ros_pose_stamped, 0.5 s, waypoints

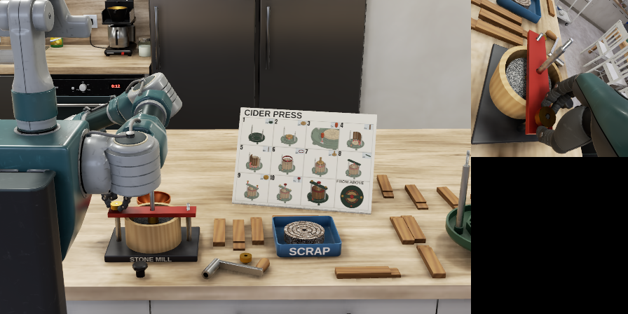R 535 -27 128, -1 -3 -100, -40 -92 3, 25, tips 15 28 124, 24 69 126, 6 67 125, -10 43 56, -22 42 51. Base. Camera -1107 -382 879, 94 2 -35, 2 -100 0
pose: {position: {x: 0.5354, y: -0.0275, z: 0.1277}, orientation: {x: 0.979, y: -0.202, z: -0.003, w: 0.016}}
gripper: {position: 0.0253}
thumb: {thumb_x: 0.0150, thumb_y: 0.0276, thumb_z: 0.1240}
index: {index_x: 0.0244, index_y: 0.0688, index_z: 0.1258}
middle: {middle_x: 0.0061, middle_y: 0.0670, middle_z: 0.1251}
ring: {ring_x: -0.0098, ring_y: 0.0434, ring_z: 0.0558}
little: {little_x: -0.0217, little_y: 0.0416, little_z: 0.0512}
base: {forward: 0.0000, left: 0.0000, turn_left: 0.000}

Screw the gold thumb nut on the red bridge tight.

pose: {position: {x: 0.5365, y: -0.0296, z: 0.1274}, orientation: {x: 0.984, y: 0.178, z: 0.001, w: 0.012}}
gripper: {position: 0.0405}
thumb: {thumb_x: 0.0159, thumb_y: 0.0195, thumb_z: 0.1241}
index: {index_x: 0.0243, index_y: 0.0746, index_z: 0.1258}
middle: {middle_x: 0.0061, middle_y: 0.0745, middle_z: 0.1254}
ring: {ring_x: -0.0098, ring_y: 0.0413, ring_z: 0.0610}
little: {little_x: -0.0217, little_y: 0.0400, little_z: 0.0542}
base: {forward: -0.0001, left: 0.0000, turn_left: 0.000}
